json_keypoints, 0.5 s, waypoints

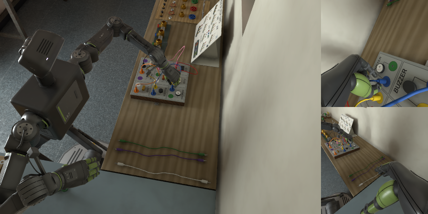R 323 -278 378, -31 38 -87, 77 64 1, 96, tips 15 -12 123, 21 106 124, 4 106 125, -13 107 122, -28 104 102. L 460 449 86, 8 21 -97, -94 34 0, 7, tips 15 -31 124, 15 -63 126, 6 -43 74, -10 -40 66, -22 -39 60. Base. Camera 698 -531 1247, -18 56 -81, 94 33 2
{"right": {"points": [360.1, -324.6, 482.1, 278.0, -315.5, 377.6, 367.2, -241.4, 378.2], "thumb": [15.0, -12.1, 123.1], "index": [21.1, 105.7, 124.2], "middle": [4.0, 106.3, 125.3], "ring": [-12.5, 106.7, 121.6], "little": [-28.1, 104.4, 102.2]}, "left": {"points": [450.2, 423.3, 203.1, 447.1, 453.2, 86.2, 472.4, 444.0, 86.2], "thumb": [15.0, -31.0, 124.1], "index": [15.3, -62.7, 125.6], "middle": [6.3, -43.3, 74.1], "ring": [-10.1, -40.4, 65.7], "little": [-21.5, -39.0, 59.7]}, "base": [0.0, 0.0, 0.000]}

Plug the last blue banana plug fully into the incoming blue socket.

{"right": {"points": [360.2, -324.3, 482.1, 278.0, -315.3, 377.6, 367.3, -241.1, 378.2], "thumb": [14.9, -12.0, 123.1], "index": [21.1, 105.6, 124.3]}, "left": {"points": [447.9, 424.4, 204.6, 448.0, 453.1, 87.6, 466.8, 446.3, 87.7], "thumb": [15.2, -37.7, 123.2], "index": [16.7, -52.2, 124.4], "middle": [6.1, -43.4, 74.0], "ring": [-10.2, -40.4, 65.8], "little": [-21.2, -39.2, 59.7]}, "base": [-0.1, 0.2, 0.000]}
